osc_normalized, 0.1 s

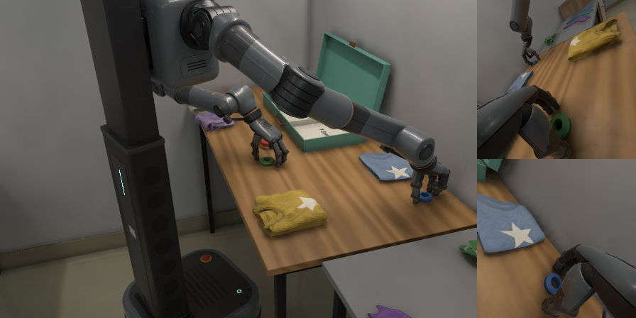R 469 -599 18, 1 0 -100, 100 -3 1, 56, tips 17 10 124, 27 83 125, 6 83 125, -13 40 67. L 268 -158 17, 0 -1 -100, -39 92 -1, 65, tips 17 -6 124, 27 -87 125, 6 -88 125, -13 -40 67. Base. Camera -523 -1154 725, 49 72 -48, 81 -58 -5

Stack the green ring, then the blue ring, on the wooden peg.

[0.000, 0.000, 0.000, 0.000, 0.000, 0.000, -0.01, 0.000, 0.010, 0.000, -0.001, -0.011, 0.000, 0.000, -0.011, 0.000, 0.000, 0.000, 0.000, 0.001, 0.001, -0.004, 0.000, 0.000, 0.000, -0.19, 0.000, -0.009, 0.000, -0.001, 0.012, 0.000, 0.000, 0.011, 0.000, 0.000, 0.000, 0.000, 0.000, 0.000, 0.000]
